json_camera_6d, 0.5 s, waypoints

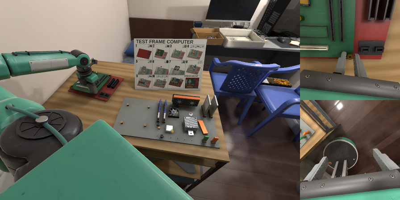R 431 150 260, 0 68 73, 77 47 -44, 110. L -335 -55 776, 1 68 73, 89 33 -32, 19. Base. Head 40 47. Camera 577, 0 -68 -73
{"right": {"position": [0.431, 0.150, 0.260], "rotation": [0.642, -0.561, 0.522, 0.767, 0.471, -0.437], "gripper": 0.110}, "left": {"position": [-0.335, -0.055, 0.776], "rotation": [0.462, -0.653, 0.600, 0.887, 0.333, -0.320], "gripper": 0.019}, "base": [0.000, 0.000, 0.000], "head": [0.697, 0.822]}

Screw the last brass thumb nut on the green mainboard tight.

{"right": {"position": [0.431, 0.150, 0.260], "rotation": [0.642, -0.562, 0.522, 0.767, 0.471, -0.436], "gripper": 0.110}, "left": {"position": [-0.334, -0.056, 0.777], "rotation": [-0.633, -0.567, 0.527, 0.774, -0.468, 0.427], "gripper": 0.019}, "base": [0.000, 0.000, 0.000], "head": [0.697, 0.822]}
